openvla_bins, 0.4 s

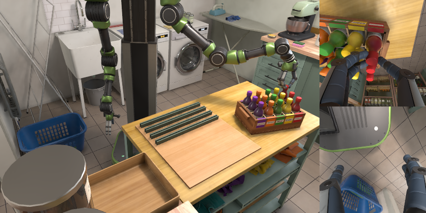R -388 167 1922, -2 88 48, -7 48 -88, 126, tips 0 -75 146, 12 74 147, -12 74 147. L 736 -120 1409, 0 96 29, 97 -7 22, 17, tips 0 17 145, 12 -18 147, -12 -16 147. Base. Camera 1731, 1 -83 -56

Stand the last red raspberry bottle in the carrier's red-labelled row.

128 128 128 128 128 128 255 128 128 128 128 128 128 128 128 128 127 133 131 128 128 128 42 128 147 135 128 109 135 128 111 135 128 128 128
